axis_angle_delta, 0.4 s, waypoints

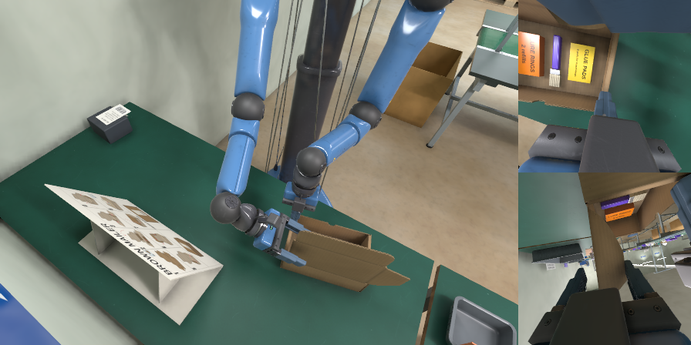R 617 -4 177, 9 90 -43, -99 12 5, 70. L 488 -23 92, 21 -3 -98, -13 -99 0, 0. Base. Camera 933 -99 841, -63 -6 -78, -16 99 5

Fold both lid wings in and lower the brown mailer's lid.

right position: -0.5 1.2 0.4; rotation: 0.10 -0.66 0.74 4.1; gripper: 5.9
left position: -0.1 0.1 -0.9; rotation: 0.42 0.91 0.04 0.4
base: 0.0 0.0 0.0
